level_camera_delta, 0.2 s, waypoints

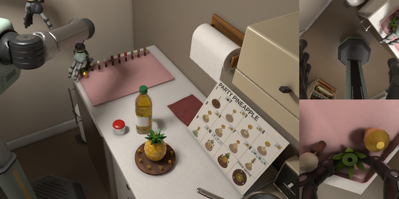R -400 1091 1441, 0 100 1, -55 1 -84, 32, tips 0 -25 146, 23 102 129, 0 25 147, -23 102 129. L -614 805 1475, 0 100 0, 94 0 -33, 126, tips 0 76 145, 23 -74 147, 0 -74 147, -23 -74 147. Base. Camera 1113, 0 68 73, 100 0 0

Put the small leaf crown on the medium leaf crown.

R500501500500500500484t500506497i500495504m500487495r500494505 L500500500 B500500500
